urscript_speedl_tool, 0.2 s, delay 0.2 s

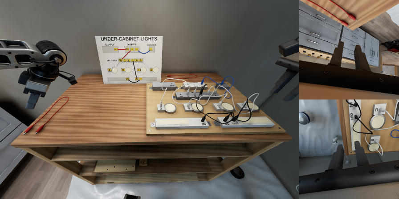R 407 186 243, 7 100 1, -16 0 99, 26. L -439 255 274, -59 74 -32, 47 -1 -88, 26. Base. Head 8 41. Camera 399, 0 66 75, 100 0 0

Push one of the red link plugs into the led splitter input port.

speedl(in_tool([-0.023, 0.070, -0.055, -0.09, 0.48, 1.28]), a=5) # right
rq_move(196) # right
speedl(in_tool([-0.003, -0.075, 0.165, -0.96, -0.09, -0.99]), a=5) # left
rq_move(196) # left
set_base([0.000, 0.000, 0.00])
set_head([0.00, 0.00])
